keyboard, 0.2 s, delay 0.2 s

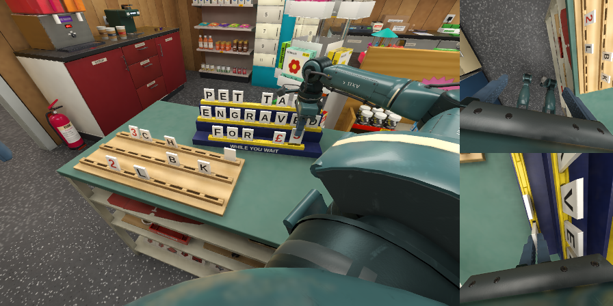R 243 367 531, 0 100 0, 17 0 99, 6. L -363 165 149, 0 100 0, 73 0 68, 110. Base. Head -43 41. Camera 471, 0 66 75, 100 0 0

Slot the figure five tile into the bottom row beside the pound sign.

R> a1 f4 s1 x6
